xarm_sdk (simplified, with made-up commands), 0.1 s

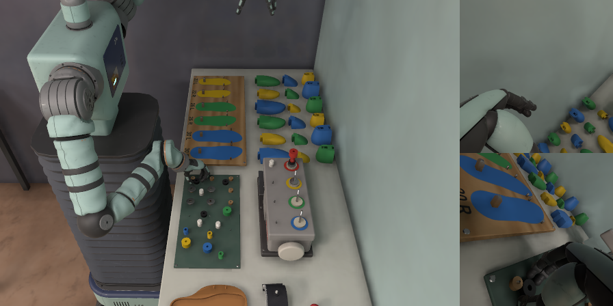R 286 -84 859, 0 0 -100, 90 43 0, 23, tips 12 21 105, 20 57 106, 5 57 105. L 471 144 1347, 0 0 -100, -100 0 0, 81, tips 13 10 103, 18 -89 104, 3 -90 105. Base. Camera 411 -997 1873, -1 72 -70, 100 1 0
right.set_servo_cartesian([286.3, -84.5, 858.5, 180.0, 0.3, 115.3])
right.set_gripper_position(243)
right.move_thumb(12.4, 21.2, 104.7)
right.move_index(19.9, 56.7, 105.7)
right.move_middle(5.1, 57.2, 105.5)
left.set_servo_cartesian([470.7, 143.6, 1347.4, 179.9, 0.0, -90.0])
left.set_gripper_position(850)
left.move_thumb(12.7, 10.3, 103.3)
left.move_index(17.8, -89.0, 104.3)
left.move_middle(3.4, -89.5, 105.3)
base.move(0.0, 0.0, 0.0)

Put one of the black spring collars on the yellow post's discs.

right.set_servo_cartesian([286.7, -84.9, 858.1, 180.0, 0.3, 115.3])
right.set_gripper_position(139)
right.move_thumb(12.3, 25.4, 104.7)
right.move_index(19.9, 49.7, 105.8)
right.move_middle(5.0, 52.2, 105.5)
left.set_servo_cartesian([470.9, 143.7, 1347.3, 179.9, 0.0, -90.0])
base.move(0.0, 0.1, 0.0)
